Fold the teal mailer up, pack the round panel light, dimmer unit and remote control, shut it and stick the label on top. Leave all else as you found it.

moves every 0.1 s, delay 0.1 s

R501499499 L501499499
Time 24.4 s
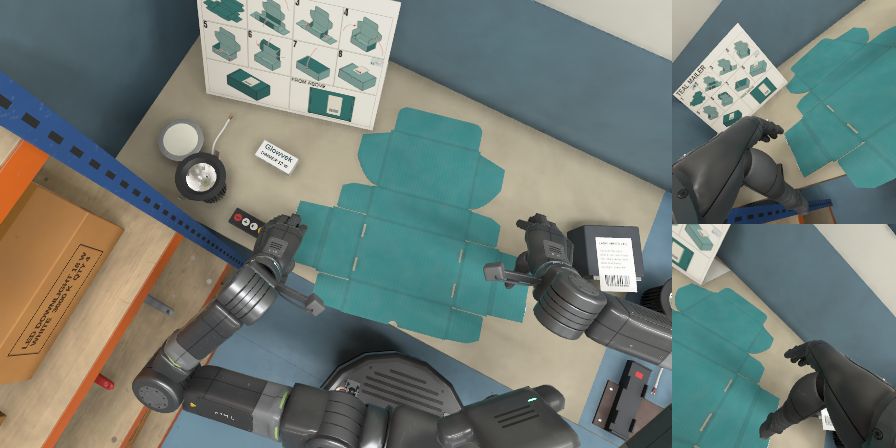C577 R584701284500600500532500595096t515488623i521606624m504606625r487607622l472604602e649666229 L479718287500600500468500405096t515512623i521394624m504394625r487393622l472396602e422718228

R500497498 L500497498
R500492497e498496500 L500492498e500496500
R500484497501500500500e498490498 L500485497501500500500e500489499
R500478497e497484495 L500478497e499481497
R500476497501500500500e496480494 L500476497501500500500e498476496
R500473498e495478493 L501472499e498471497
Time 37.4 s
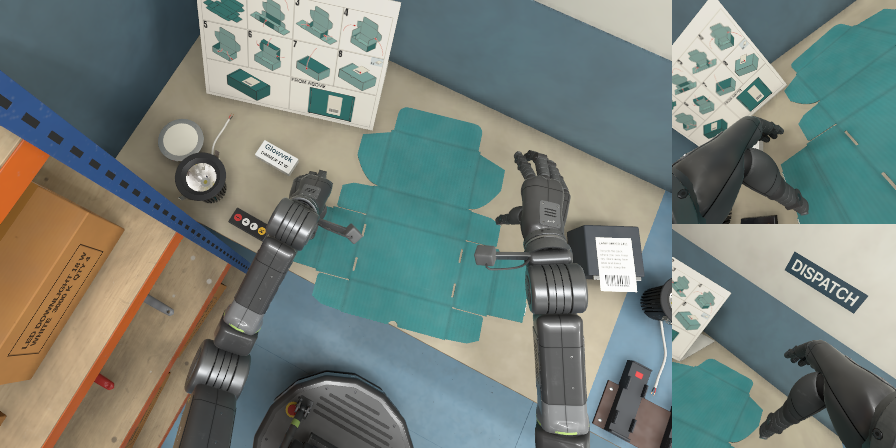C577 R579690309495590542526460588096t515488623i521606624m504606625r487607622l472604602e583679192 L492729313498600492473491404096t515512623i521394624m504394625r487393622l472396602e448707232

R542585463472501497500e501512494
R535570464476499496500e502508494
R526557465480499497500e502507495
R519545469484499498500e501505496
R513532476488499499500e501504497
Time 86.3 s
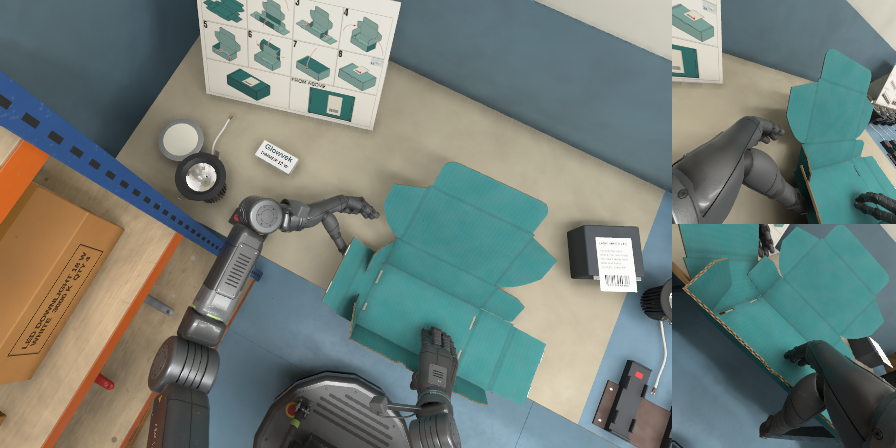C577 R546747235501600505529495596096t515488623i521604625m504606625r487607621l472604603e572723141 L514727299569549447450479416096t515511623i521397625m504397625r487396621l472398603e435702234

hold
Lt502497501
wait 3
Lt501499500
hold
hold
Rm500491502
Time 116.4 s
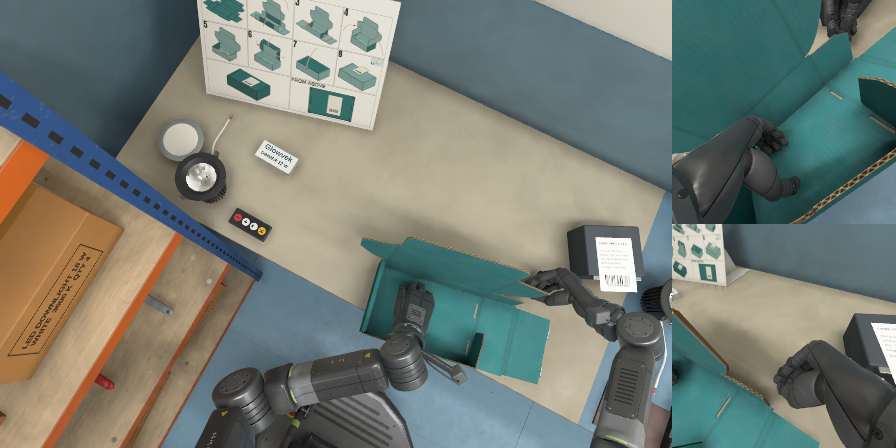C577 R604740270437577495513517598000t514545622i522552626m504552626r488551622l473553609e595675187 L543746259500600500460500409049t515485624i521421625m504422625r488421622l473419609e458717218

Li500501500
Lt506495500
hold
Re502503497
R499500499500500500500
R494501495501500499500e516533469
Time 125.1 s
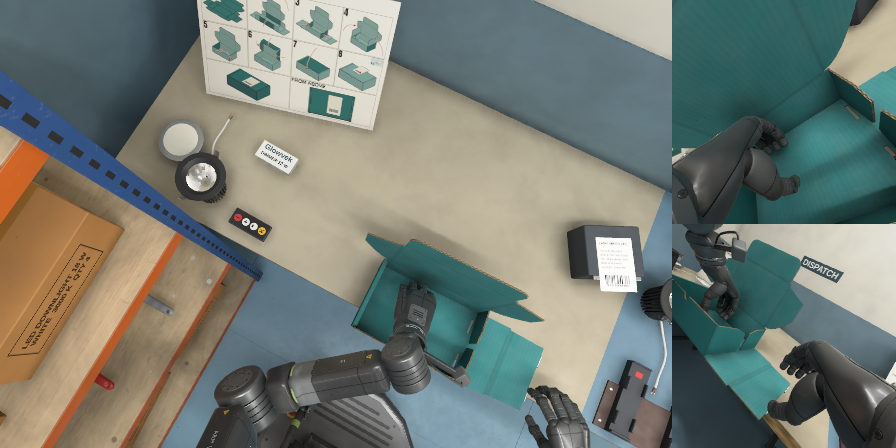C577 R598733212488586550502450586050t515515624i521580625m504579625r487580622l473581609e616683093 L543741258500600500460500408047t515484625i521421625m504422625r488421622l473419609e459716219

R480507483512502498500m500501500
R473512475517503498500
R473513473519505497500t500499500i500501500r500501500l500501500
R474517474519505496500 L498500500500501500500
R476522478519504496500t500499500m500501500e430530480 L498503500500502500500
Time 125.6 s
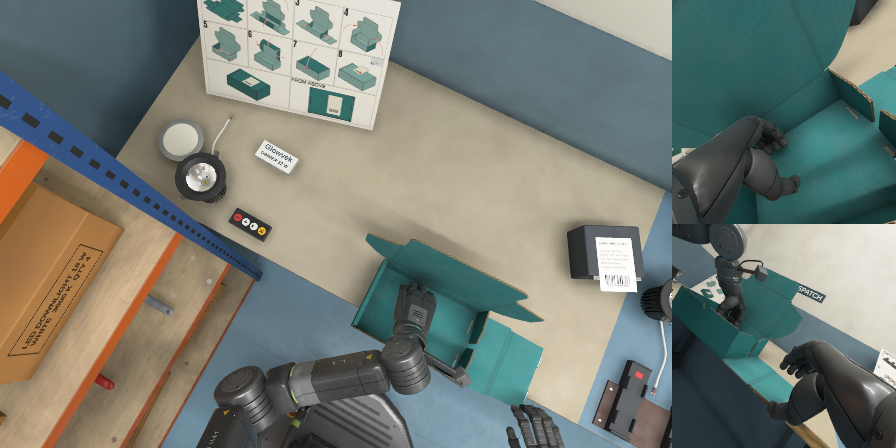C577 R589737203493572569503431572051t515514624i521580625m504580625r487580622l472582609e596697080 L543741258500600500460500408047t515484625i521421625m504422625r488421622l473419609e459716219

R484529488518502497500r500501500e448527498 L496506499500504500500
R491536496517501498500t500499500i500501500l500501500e464527514 L495510498500506500500
R496540503515500498500 L494512498500507500500
R498540506514500498500t500499500m500501500r500501500 L494512498499508500500
R501537510512499498500 L494511498499508499500
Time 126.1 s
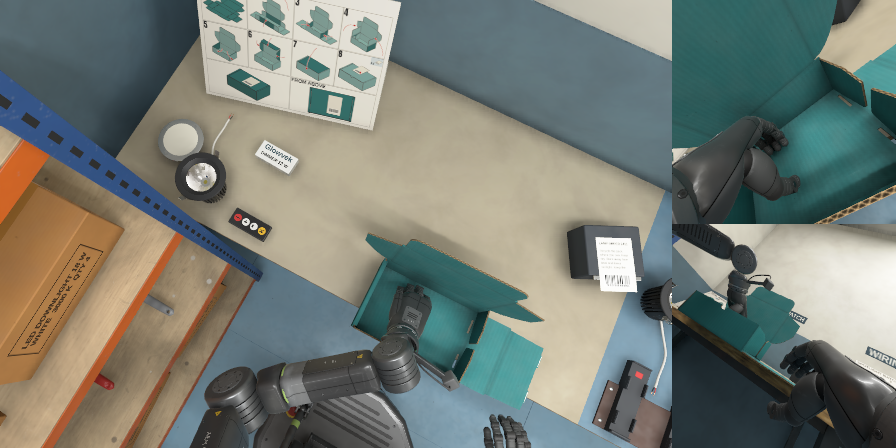C577 R583753200499549587501413549053t515513624i521581625m504581625r487581621l472584609e572711080 L541745257499600501452500412047t515484625i521421625m504422625r487421622l473419609e455717219

R503534515511499499500t500499500i500501500r500501500l500501500 L494510498500507500500
R507522524508499499500 L495510498t498501500
R510509531504500500500t500499500i500501500m501501500r500501500 L497510499500502501500t497503500i500501500
R510492527i500501500 L497510500t496505500
R506480517t500498500i500502500m500502500r500502500l500501500
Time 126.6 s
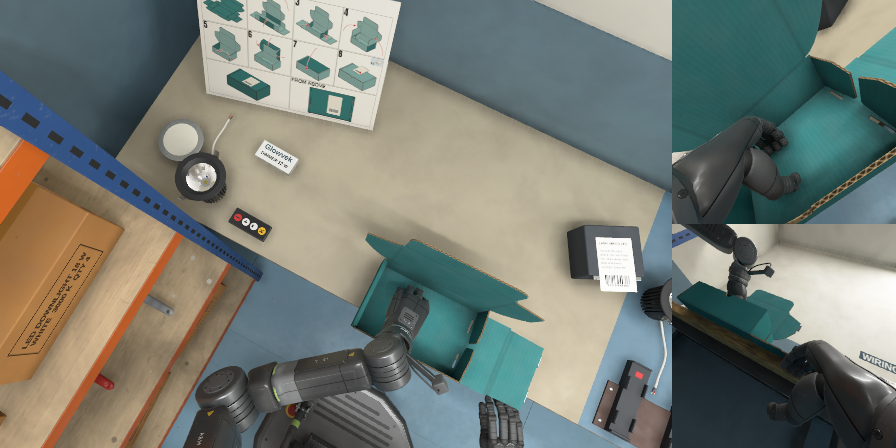C577 R586763210499535594499406535055t515512624i521582625m504582625r487582621l472585609e570721100 L540746256501600500445501416045t518482624i521421625m504422625r487421622l473419609e451716219

R503469508497500500500 Lt495505501
R501462506495499500500t500497500i500502500m499504500r500502500l500502500 Lt494506501m499500501
R497460505491498501500i500502500m500505500r500502500l500502500
R494461506487496502500t500498500i500502500m500505500r500502500l500502500 Lt494508501
R491465508484494505500t500498500i500503500m500505500r500503500l500502500 Lt494508500
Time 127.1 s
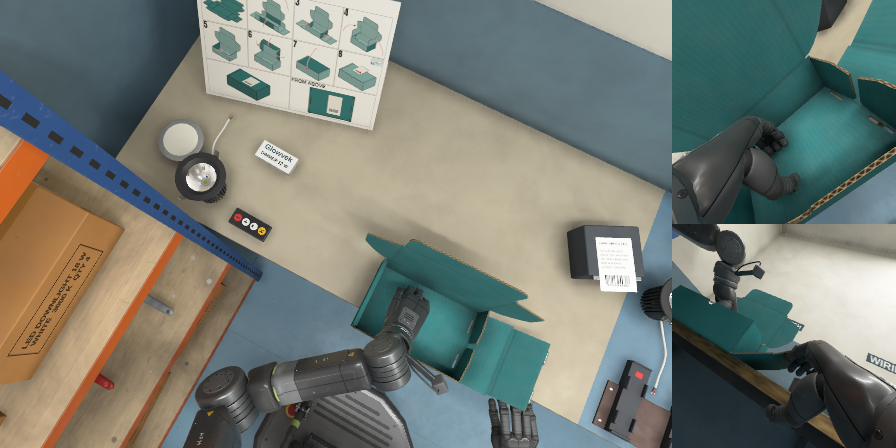C577 R586747213496543590499410543061t515509624i521584625m504585625r487585621l472588609e575717094 L540746256501600500445501417045t517482624i521422625m504422625r488421622l473419609e451716219

R490471509484493507500t500497500m500503500 Lt493509500
R493477510484493509500t500498500i500504500m500501500l500501500 Lm501499500
R497482511484493510500m500499500 Lt493509500
R501485513484494512500 Lt493509501
R503489514485495513500
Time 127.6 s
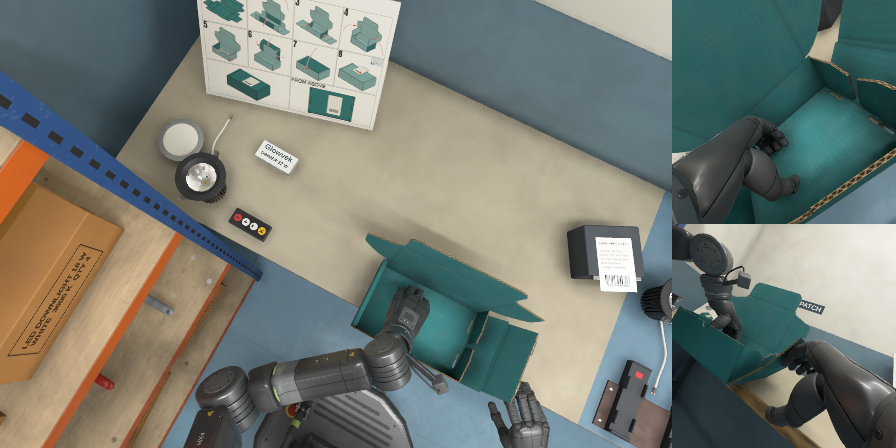C577 R582736217479564574505425567066t515507624i521587626m504588625r487587621l472590609e594706091 L540746256501600500445501416046t515483624i521422625m504422625r488421622l473419609e451716219

R504490514485496513500
R504490514485496513500i501502500 Lt494509500
R505491514485497514500 Lt494510500
R507492515485498515500t500499500r500501500l500501500 L495511500
R508492516486499515500i500502499 Lm499500500
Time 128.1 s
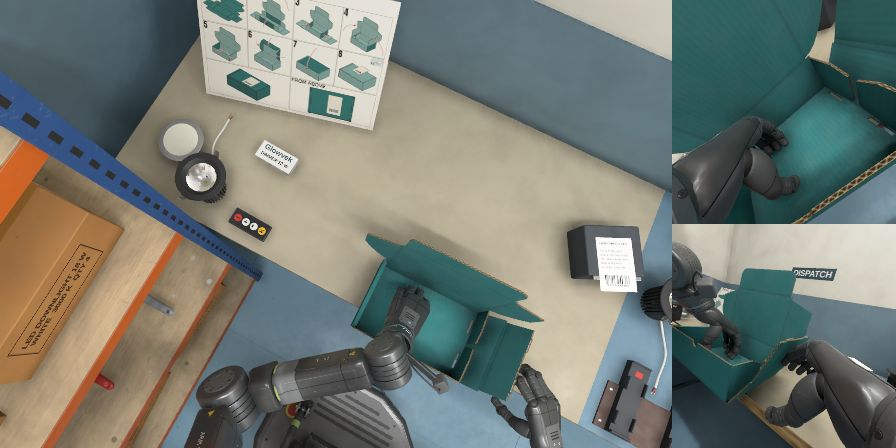C577 R584732223457573554515447584066t515507624i521587626m504588625r487587621l472590609e616690104 L540746256501600500445500416047t515484625i521422625m505422625r487421622l473419609e451716219

R508492517487500515500i500503499
R508493517487501516500
R508493517487501516500t500499500m500501500r500501500 Lt495510499
R508494517487501515500
R508494519487501515500t500499500i501502500l500502499
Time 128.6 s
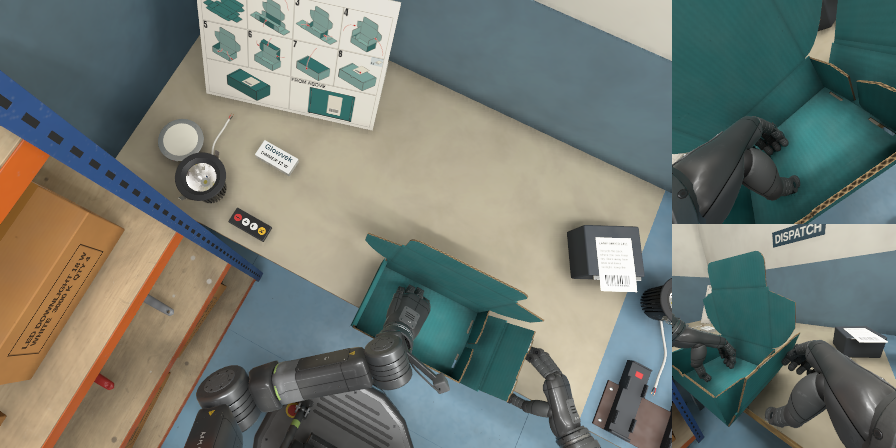C577 R587729230438568538527473592068t515506624i521589625m504588625r487589621l472589609e629670121 L540746256501600500445500417047t515484624i521422625m504422625r487421622l473419609e451716219

R508496521487503515500m500501500e504467541
R509498524486504514500t500499500i501503501m500501500r500501500l500503499e499473542 Li500499500
R509499525486504514500e496475542
R509499526487505514500t500498500m500501500r500502500e492476544 Lm500499501
R509499524487505514500m500501500e490482541 Lt500499500i500501500m500500501
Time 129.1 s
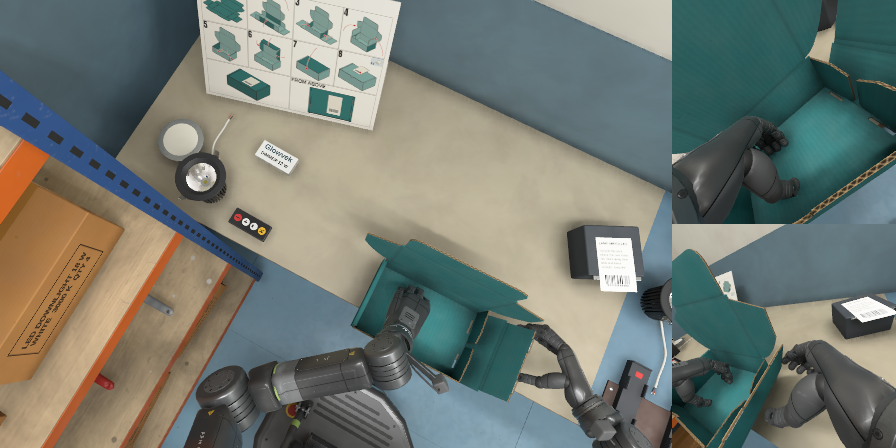C577 R592727241423558527536503593071t515505624i521592626m504589625r487590621l473591608e630654142 L540746256501600500445501417050t514487624i521422625m504422625r488421622l473419609e451716219

R508498522488504513500i500499500e489486534 Lt501492500i500504500m500502500
R505499514492503508500e493495521 Lt502489500i500505500
Rt502501500i499498500
Li500503500
Lt501493500i500502500
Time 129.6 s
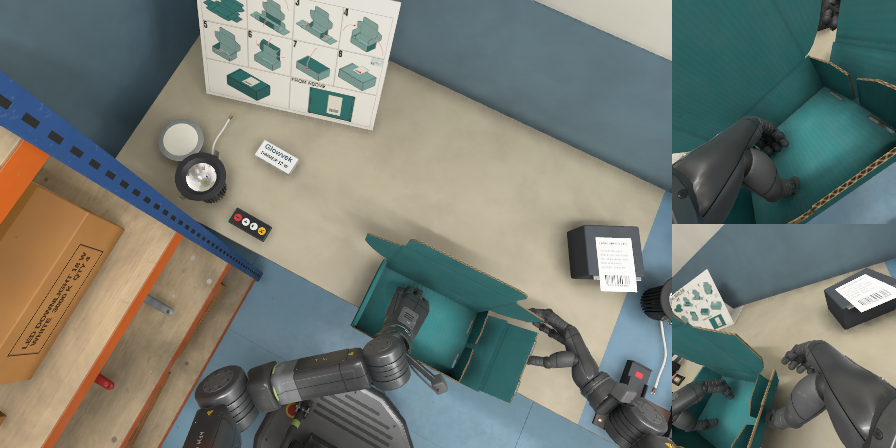C577 R594726248416549524538521590073t514503624i521591626m504590625r487591621l473592608e626648156 L540746256501600500445501417047t515485624i521423625m504424625r488421622l473419609e451716219

Rt502501500 Lt501495500i500501500m500499500
R497499503502500503500 Lt501496500
R495497506506500508500t503501500e501521493 Lt501497500i499500500
R493496508509501513500e500531492
R493496508510502515500e498533494 Lt500498500m500499500
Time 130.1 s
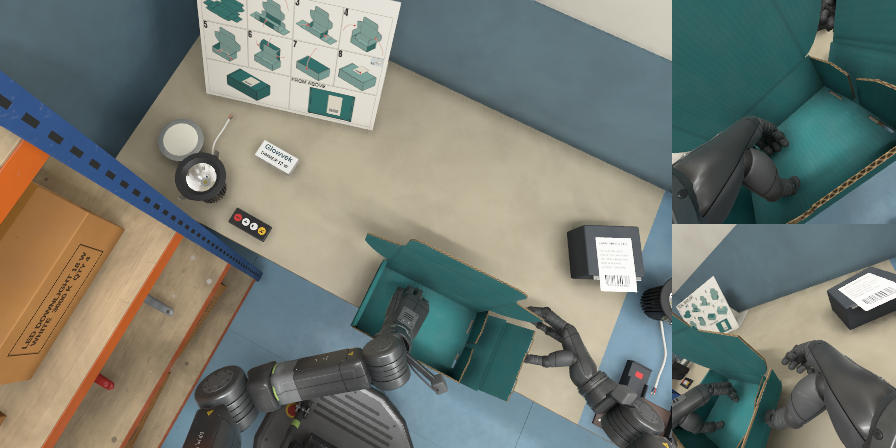C577 R593725249413542527537519591072t515503624i521590626m504590625r487591621l473592608e627652155 L540746256501600500445500417047t515485624i521423625m504423625r488421622l473419609e451716219

R490494509509502515500t501502500i500501500r500498500l500498501e496529498 Li500499500
R485492509507502514500t500507501i500498500m500498500e496523499 L496510500500499501500
R481491509505502513500t500517500i500493500m500496500r500495500l500496501 Lt501498500
R479492508503502511500t502529497i500486500m500492499
R478493508502502509500t502530495i500485499m500491499r500496500l500497500 L497510500
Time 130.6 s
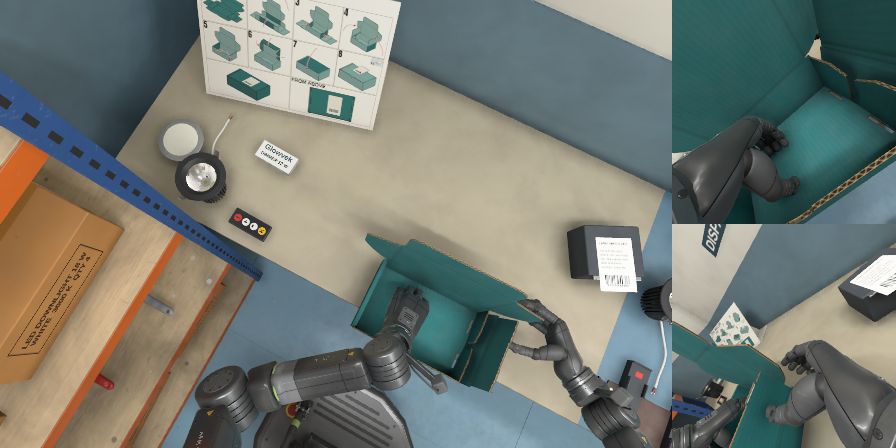C577 R587721253407516533536516592060t515512625i521586626m504587625r487588621l473589609e625664153 L540746256501600500445500417047t514485624i521423625m504422625r488421622l473419609e451716219

R478497508502502507500t500492500i500500499m500498500
R479501507503502505500t499479502i500505500m500500501r500497500l500498500
R480504507504503504500t499472502
R482507506503503504500t499484500i500501500m500499500l500498500
R485512505501504504500t499490499m500499500l500499500
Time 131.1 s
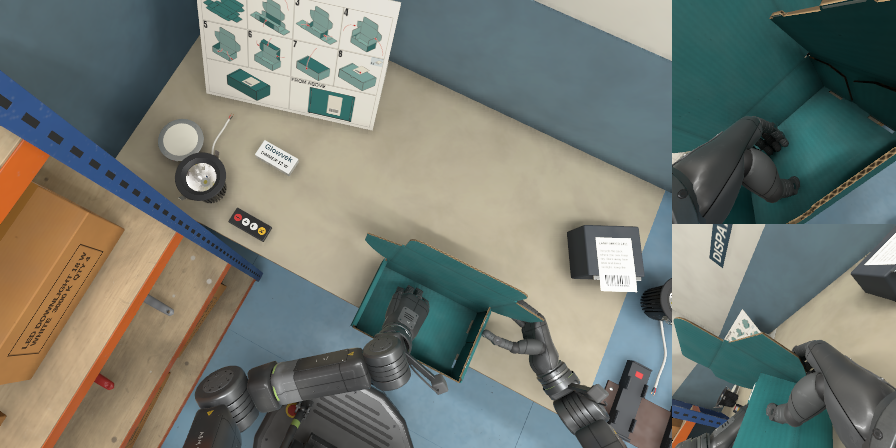C577 R577720256407504537537514592060t515508624i521583626m504583625r487583621l473586609e622672154 L540746256501600500445500417048t514485624i521423625m504422625r488421622l473419609e451716219

R488515505t499504500r500499500l500499500
R490517504499502499500t499515500i500496500m500498500
R492516504499501495500t498523499i500493500m500496500
R493515505497500491500t499528497i500489499m500495499
R496511505497499491500t496498500i500503500m500502500
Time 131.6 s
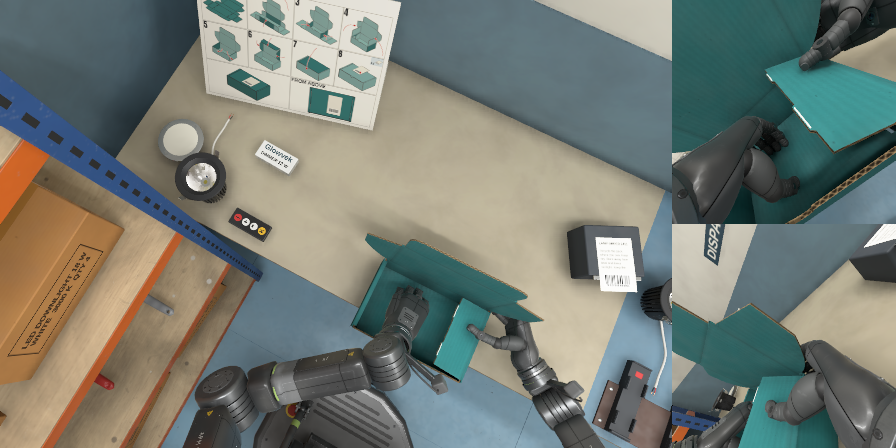C577 R572727258408505540540515590046t519517624i521577625m504580625r487582622l473585609e619679155 L540746256501600500445500417048t514485624i521423625m504422625r488421622l473419609e451716219

Rt495488500i500507500
Rt494482501i500509501
Rt494486500i500503500
Rt494490500
L497508501
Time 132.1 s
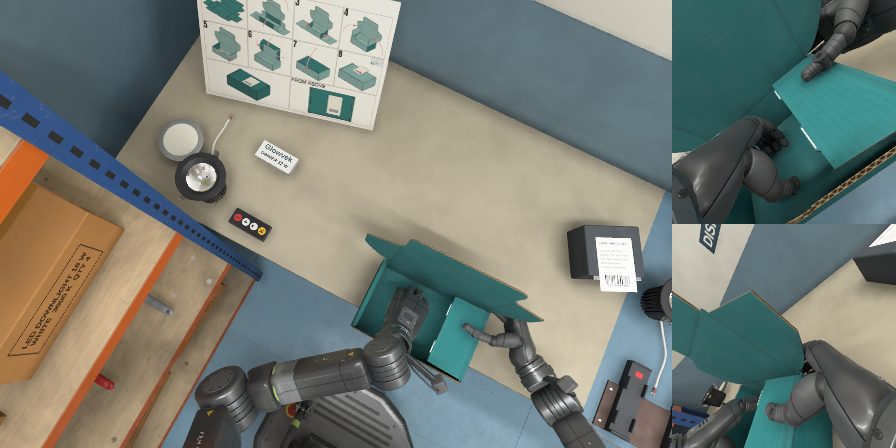C577 R571729259409512539540514590058t517509624i521583625m504582625r487582622l473585609e618678156 L540746256501600500445500417048t514485624i521423625m504422625r488421622l473419609e451716219

Rt494496499 L497498501
Rt494498499 L497485501500500501500
R499500500t494500499 L497473500500505500500r500499500
Rt495502500 L497466498500511500500t500502500i500498500m500498500r500498500l500498500
Rt495503500 L496470497500516500500t500506500i500495500m500495500r500496500l500496500
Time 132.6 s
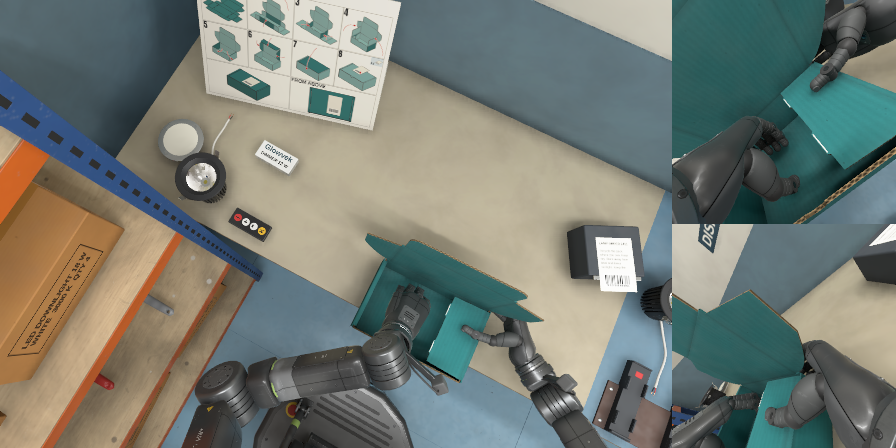C577 R571729260409512539540515590062t515506624i521582625m504582625r487582622l473585609e619678156 L539739256500600500441500419046t515483624i521422625m504422625r487421622l473419609e451715221

Rt496504500 L496474496500518500500t500504500i500497500m500497500r500498500l500498500
Rt496504500 L496478496500519500500t500507500i500494500m500494500r500494500l500495500e488487518
Rt496505500 L497479495500520500500t500502500i500498500m500498500r500498500l500498500
L501481493500522500500t500506500i500494500m500494500r500494500l500494499
Rt497505499 L506482490499524500500t500502500i500499500m500499500r500499500l500499500
